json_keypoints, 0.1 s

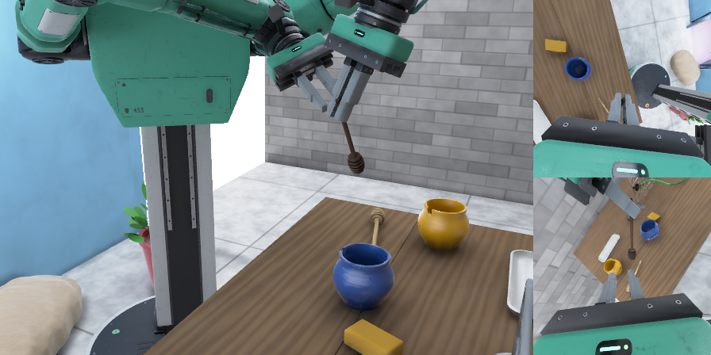R 397 256 226, 73 35 -58, 12 -91 -40, 22. L 539 226 237, -9 -34 -94, -89 -39 22, 5. Camera 1202 -7 381, -93 18 -33, 19 98 0
{"right": {"points": [308.7, 214.0, 295.5, 394.0, 275.3, 233.9, 399.1, 237.5, 217.4]}, "left": {"points": [549.1, 266.2, 349.0, 527.4, 220.5, 239.4, 550.0, 230.5, 233.7]}}

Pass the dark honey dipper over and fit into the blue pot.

{"right": {"points": [304.8, 214.1, 287.6, 390.2, 275.1, 225.8, 395.2, 237.3, 209.4]}, "left": {"points": [568.5, 235.4, 335.7, 568.3, 197.4, 221.5, 587.7, 202.2, 221.6]}}
